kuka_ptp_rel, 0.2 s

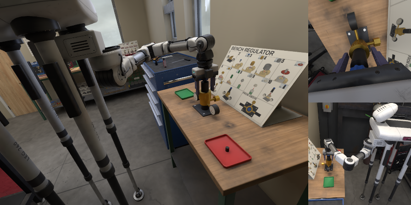R joints -56 93 84 119 -96 -94 27, 660 -29 964, -1 0 -100, 100 -2 -1, 68. Torso joints 658. Base. Camera 309 -633 1282, 12 88 -46, 96 -22 -17

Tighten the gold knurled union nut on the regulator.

PTP_REL {A1 -0.09, A2 0.96, A3 0.48, A4 0.12, A5 -0.34, A6 0.95, A7 -22.98}
